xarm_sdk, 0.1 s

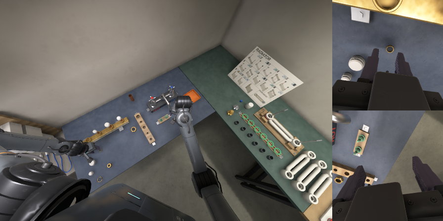R 462 32 232, 0 0 -100, 0 -100 0, 94. L 52 513 60, 0 -1 -100, 81 -58 0, 35. Base. Head 22 69. Camera 212 21 944, 34 14 -93, 37 -93 0
right.set_servo_cartesian([462.2, 32.5, 231.5, 180.0, 0.0, 0.0])
right.set_gripper_position(850)
left.set_servo_cartesian([51.7, 513.1, 60.1, 179.7, 0.2, 54.3])
left.set_gripper_position(316)
base.move(0.0, 0.0, 0.0)
head.move(21.9, 68.7)

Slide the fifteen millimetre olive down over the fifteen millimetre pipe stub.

right.set_servo_cartesian([462.0, 32.9, 231.6, 180.0, 0.0, 0.0])
left.set_servo_cartesian([54.0, 503.9, 46.4, 179.9, 0.1, 54.2])
head.move(22.0, 68.7)
